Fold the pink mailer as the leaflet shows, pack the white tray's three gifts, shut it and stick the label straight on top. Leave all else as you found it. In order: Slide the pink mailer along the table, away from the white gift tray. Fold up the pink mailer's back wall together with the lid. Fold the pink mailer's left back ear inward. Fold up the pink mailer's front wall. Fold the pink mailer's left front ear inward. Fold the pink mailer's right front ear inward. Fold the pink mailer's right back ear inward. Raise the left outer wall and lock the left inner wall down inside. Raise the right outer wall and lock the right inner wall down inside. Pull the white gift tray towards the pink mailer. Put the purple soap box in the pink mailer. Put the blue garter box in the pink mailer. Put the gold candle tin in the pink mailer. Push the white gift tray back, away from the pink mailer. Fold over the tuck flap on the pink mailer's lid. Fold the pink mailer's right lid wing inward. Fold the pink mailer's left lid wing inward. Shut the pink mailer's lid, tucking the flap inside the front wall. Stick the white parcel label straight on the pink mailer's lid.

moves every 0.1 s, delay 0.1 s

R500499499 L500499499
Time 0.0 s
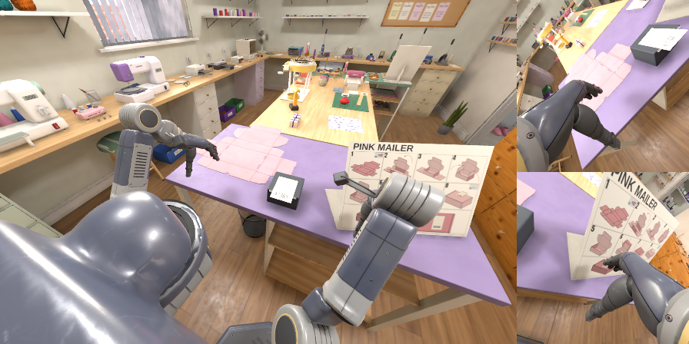C541 R573605316500600500565500576096t515488623i521606624m504606625r487607622l472604602e519607256 L451596366500600500435500424096t515512623i521394624m504394625r487393622l472396602e412603303 E540541

R500497499 L500496499
R500491498e500491500 L500490498e500491500
R500484498e500484499 L500484498e501485499
R500483498e500483499 L500483498e501484499
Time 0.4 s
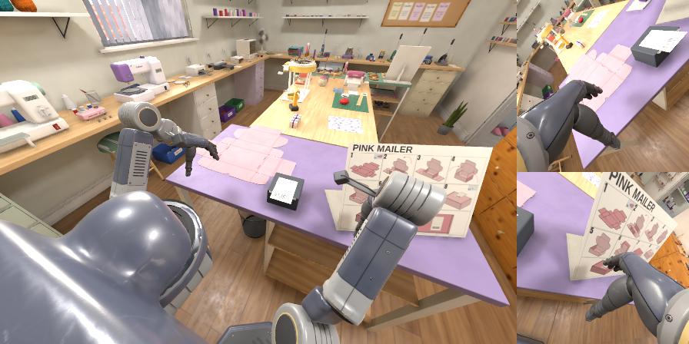C541 R572604316500600500565500576096t515488623i521606624m504606625r487607622l472604602e519608256 L451595366500600500435500424096t515512623i521394624m504394625r487393622l472396602e412603303 E540542

R500489499e500489499 L500488498e500489499
L500495499
R500499499
hold
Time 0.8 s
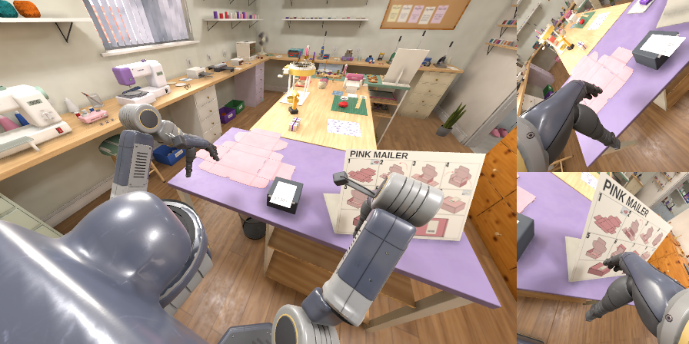C541 R572605316500600500565500576096t515488623i521606624m504606625r487607622l472604602e519607256 L451596366500600500435500424096t515512623i521394624m504394625r487393622l472396602e412603303 E540541

hold
hold
E495501
E478503
E449507
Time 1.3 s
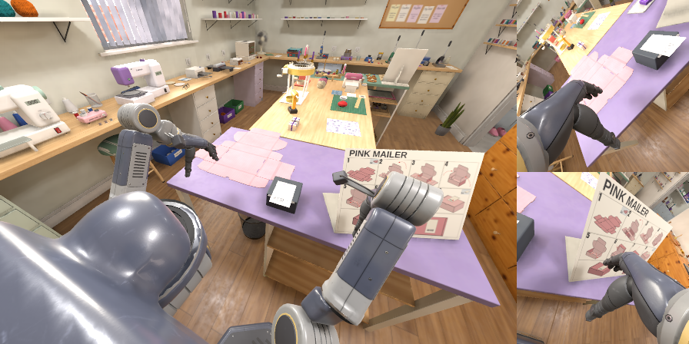C541 R571605317500600500564500577096t515488623i521606624m504606625r487607622l472604602e519607256 L449596365500600500436500423096t515512623i521394624m504394625r487393622l472396602e411603302 E539542

E415511
E385515
E364517
E355518
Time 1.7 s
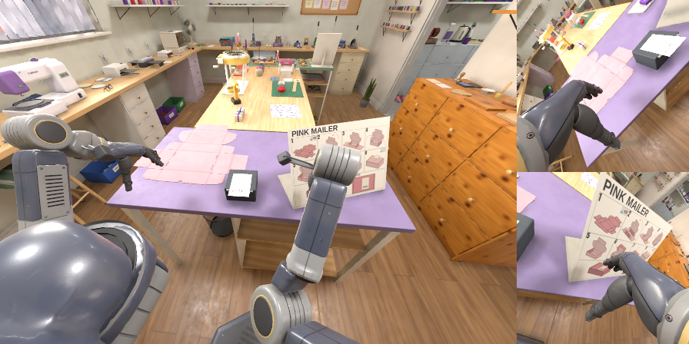C544 R534604338500600500532500595096t515488623i521606624m504606625r487607622l472604602e507606262 L402595338500600500468500405096t515512623i521394624m504394625r487393622l472396602e390601265 E518544

E356518
E370517
E394514
E427510
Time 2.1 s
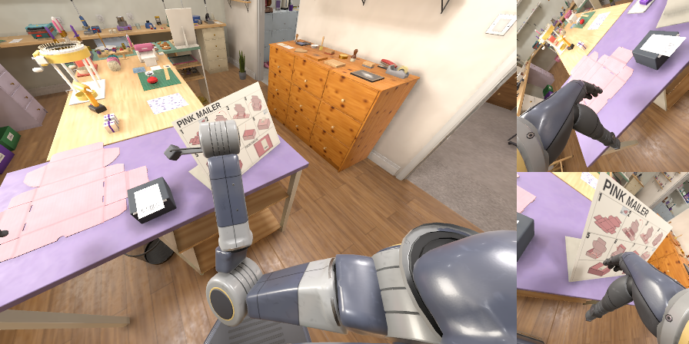C549 R464602339500600500472500596096t515488623i521606624m504606625r487607622l472604602e486604262 L356593264500600500528500404096t515512623i521394624m504394625r487393622l472396602e388600197 E483549

hold
hold
hold
hold
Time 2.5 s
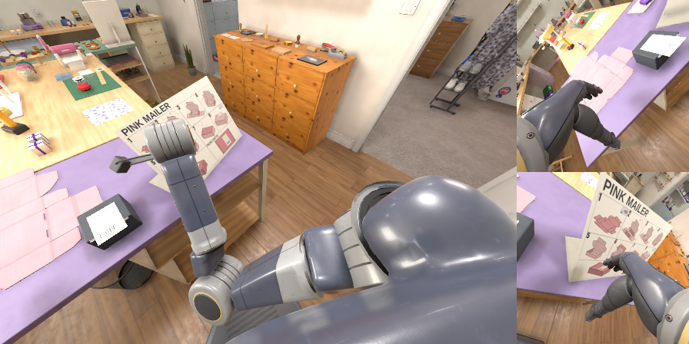C550 R444601331500600500454500589096t515488623i521606624m504606625r487607622l472604602e480604259 L352592237500600500546500411096t515512623i521394624m504394625r487393622l472396602e396599178 E472550

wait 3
B500501500
B501505501
B502511503
B504517505
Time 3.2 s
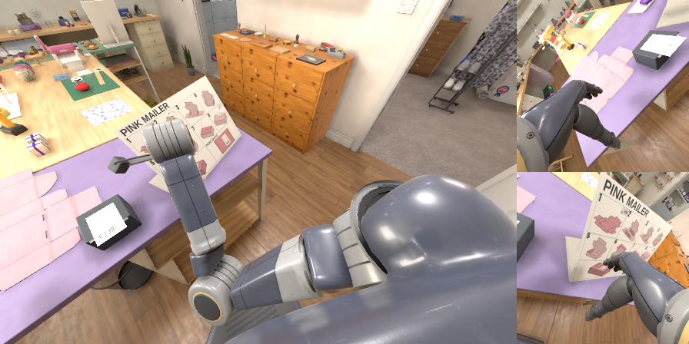C550 R444601331500600500454500589096t515488623i521606624m504606625r487607622l472604602e479604259 L352592237500600500546500411096t515512623i521394624m504394625r487393622l472396602e396599177 E472550

B505523507
B506529509
B507535510
B508539511
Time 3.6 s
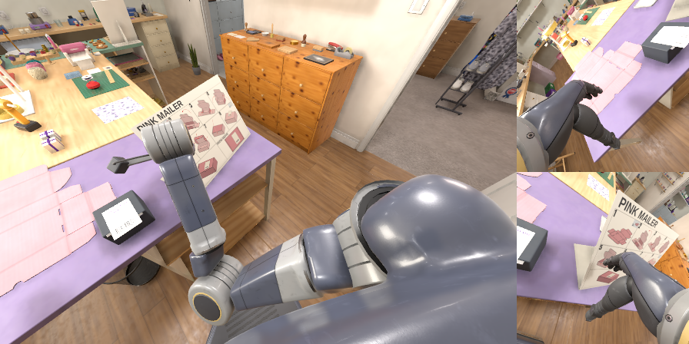C550 R443601331500600500454500589096t515488623i521606624m504606625r487607622l472604602e479604259 L352592237500600500546500411096t515512623i521394624m504394625r487393622l472396602e396599177 E472550

B508544513
B509548514
B510552515
B511555516
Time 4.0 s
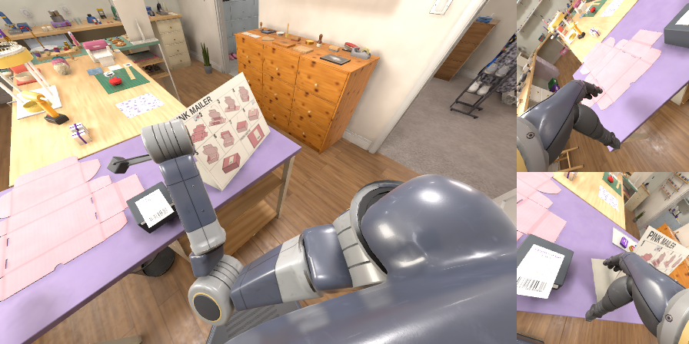C550 R444601331500600500454500589096t515488623i521606624m504606625r487607622l472604602e479604259 L352592237500600500546500411096t515512623i521394624m504394625r487393622l472396602e396599177 E472550

B511558517
B511560517
B512562518
B512563518
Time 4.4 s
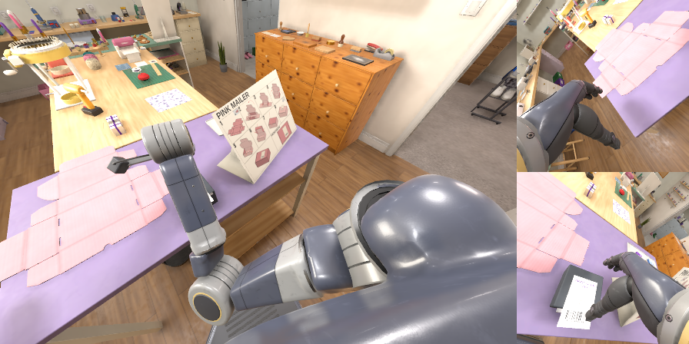C550 R444601331500600500454500589096t515488623i521606624m504606625r487607622l472604602e480604259 L352592237500600500546500411096t515512623i521394624m504394625r487393622l472396602e396599177 E472550

B512563519
B512563518
B512562518
B512561518
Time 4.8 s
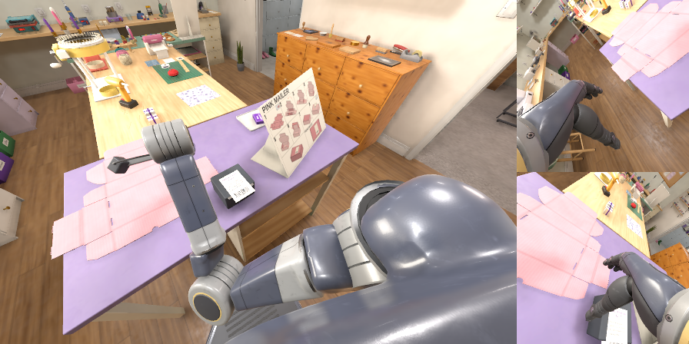C550 R444601331500600500454500589096t515488623i521606624m504606625r487607622l472604602e480604259 L352592237500600500546500411096t515512623i521394624m504394625r487393622l472396602e397599177 E472550

B511559518
B511557516
B511554515
B510551515
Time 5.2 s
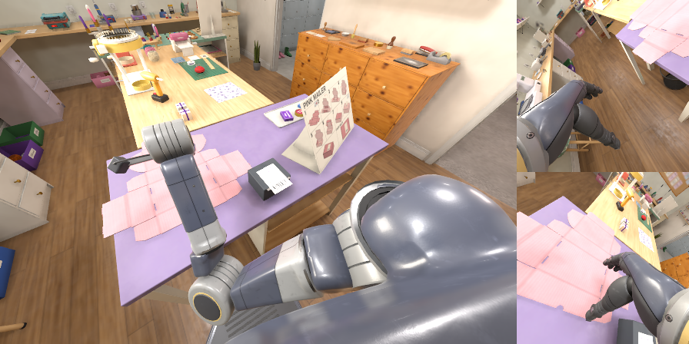C550 R444601331500600500454500589096t515488623i521606624m504606625r487607622l472604602e480604259 L352592237500600500546500411096t515512623i521394624m504394625r487393622l472396602e397599177 E472550

B509547514
B508542512
B507537511
B506532510
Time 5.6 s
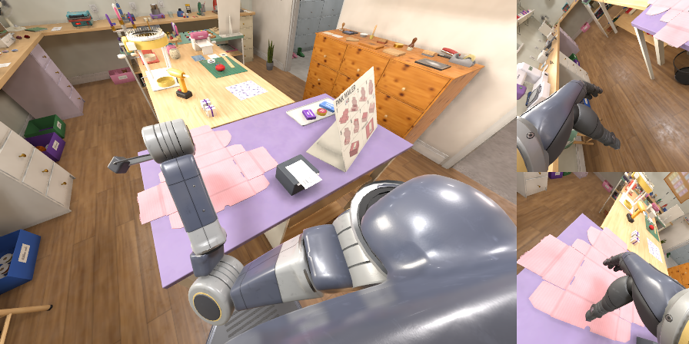C550 R444601331500600500454500589096t515488623i521606624m504606625r487607622l472604602e481604260 L353593237500600500546500411096t515512623i521394624m504394625r487393622l472396602e397599178 E472550

B505526508
B504521506
B503515504
B502509502
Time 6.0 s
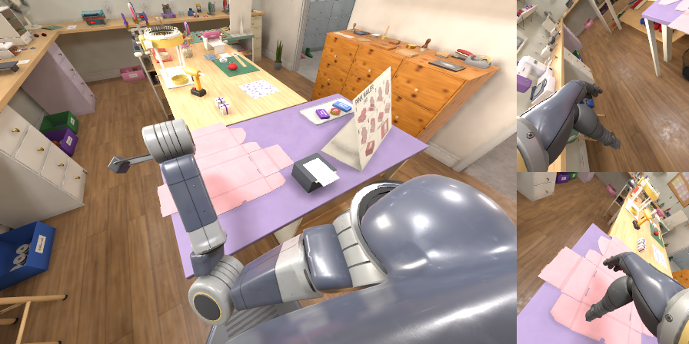C550 R444601331500600500454500589096t515488623i521606624m504606625r487607622l472604602e480604260 L353592237500600500546500411096t515512623i521394624m504394625r487393622l472396602e397599178 E472550

hold
hold
hold
hold
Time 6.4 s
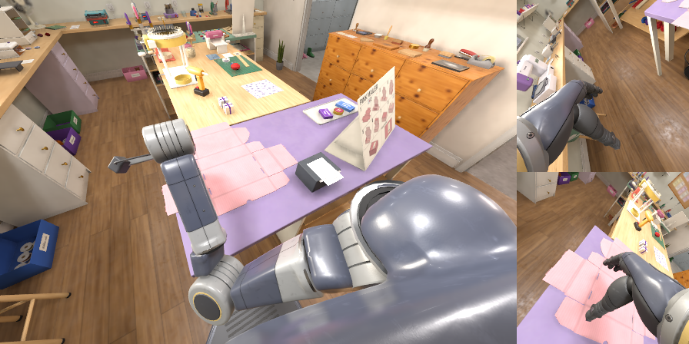C550 R444601331500600500454500589096t515488623i521606624m504606625r487607622l472604602e480604259 L353592237500600500546500411096t515512623i521394624m504394625r487393622l472396602e397599177 E472550

hold
hold
R501499500
R501497502501498501500
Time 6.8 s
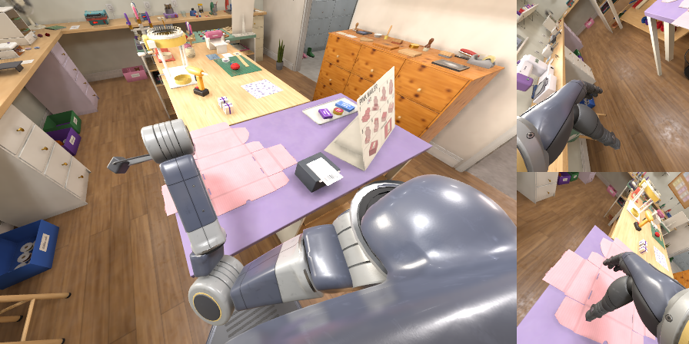C550 R444601331500600500454500589096t515488623i521606624m504606625r487607622l472604602e480604259 L352592237500600500546500411096t515512623i521394624m504394625r487393622l472396602e397599177 E472550

R499495504502496501500e500501507
R496492505502495501500e501502512
R495491506503493502500e501502514
R494489507504491502500e502503516
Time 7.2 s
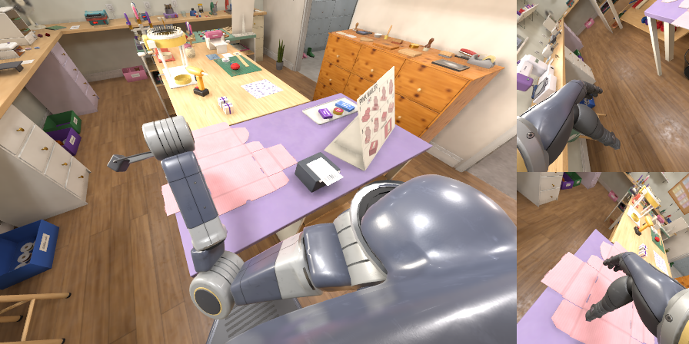C550 R442600333499600502450498586096t515488623i521606624m504606625r487607622l472604602e480604262 L352592237500600500546500411096t515512623i521394624m504394625r487393622l472396602e396599177 E472550

R493488508505490502500e502503520
R492487509506488502500e503503522
R492486509507486501500e505503525
R492486508508484500500e507503528
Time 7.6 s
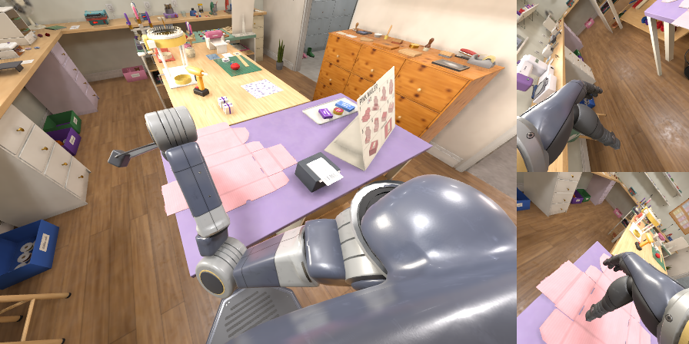C550 R439594337496599509437490577096t515488623i521606624m504606625r487607622l472604602e481605271 L352592237500600500546500411096t515512623i521394624m504394625r487393622l472396602e396599177 E472550

R493488507508482500500e510504530
R494491507508481499500e512504531
R496494506509480497500e515504532
R497497505509479496500e518504533
